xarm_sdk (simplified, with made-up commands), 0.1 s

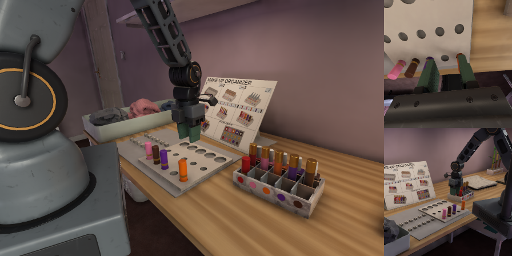R 393 188 133, 0 0 -100, 39 -92 0, 38. Base. Camera 196 -352 358, 34 88 -33, 93 -38 -5
arm.set_servo_cartesian([393.4, 187.8, 132.6, 179.8, -0.2, 23.0])
arm.set_gripper_position(340)
base.move(0.0, 0.0, 0.0)

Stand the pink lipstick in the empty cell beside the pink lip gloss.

arm.set_servo_cartesian([357.1, 228.0, 134.5, 180.2, 0.0, 23.0])
